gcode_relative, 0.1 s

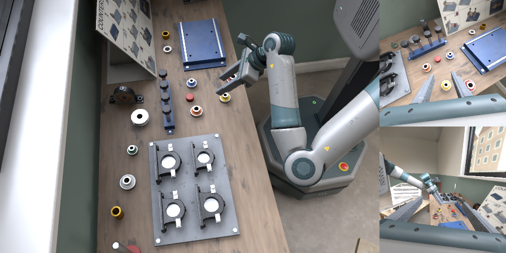R 458 -301 253, 26 96 -7, 96 -27 -10, 128. L 543 41 93, 53 -22 -81, -39 -92 0, 54. Camera 727 674 937, -5 -50 -86, -99 17 -4

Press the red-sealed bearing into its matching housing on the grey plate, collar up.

T2 G91 G1 X-14.0 Y-16.1 Z-7.3 A0.2 B0.3 C-0.7 S53.9
